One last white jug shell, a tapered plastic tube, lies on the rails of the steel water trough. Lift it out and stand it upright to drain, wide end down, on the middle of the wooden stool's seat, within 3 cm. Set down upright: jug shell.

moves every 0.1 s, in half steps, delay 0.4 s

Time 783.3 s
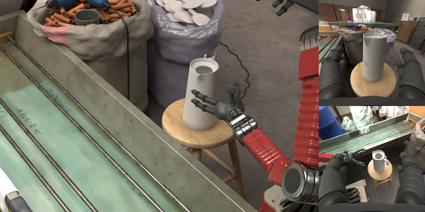C538 R592699649420551469470512595126t518426647i518574647m482574647r482426647e697724684 L551764608468508594595499532126t518574647i518426646m482426647r482574647e593736477

done
